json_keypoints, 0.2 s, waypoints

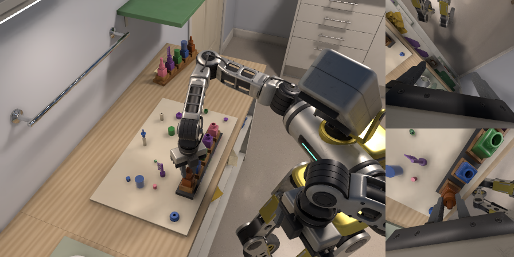R 391 -222 915, 0 0 -100, -100 -10 0, 27. L 329 234 1204, 0 0 -100, 0 100 0, 110. Base. Camera 640 445 1837, -26 -66 -70, -94 35 1
{"right": {"points": [390.7, -222.2, 1035.2, 414.5, -220.1, 915.3, 367.2, -224.7, 915.2]}, "left": {"points": [328.6, 234.0, 1323.8, 328.7, 298.8, 1203.8, 328.7, 168.8, 1203.9]}, "base": [0.0, 0.0, 0.000]}

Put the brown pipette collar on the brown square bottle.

{"right": {"points": [391.0, -222.0, 1032.6, 419.2, -228.5, 912.7, 363.0, -216.2, 912.6]}, "left": {"points": [329.1, 233.8, 1323.6, 329.1, 298.7, 1203.6, 329.0, 168.7, 1203.7]}, "base": [-0.3, 0.0, 0.000]}
